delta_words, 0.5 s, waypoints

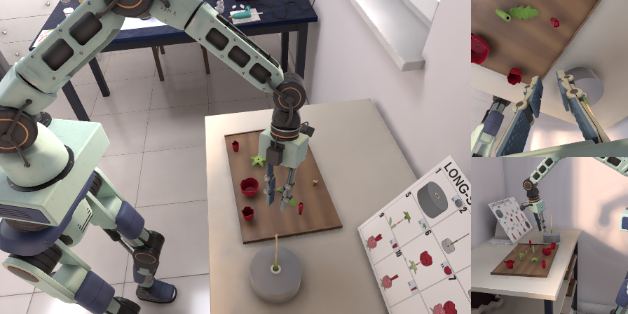R 51 703 511, -9 96 -26, 83 -7 -55, 27. Base. Camera 1629, -6 73 68, 100 8 0

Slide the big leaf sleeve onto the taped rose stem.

R right 4 down 2 away 28 tipaway 22 cw 22 tipright 6 B500500500
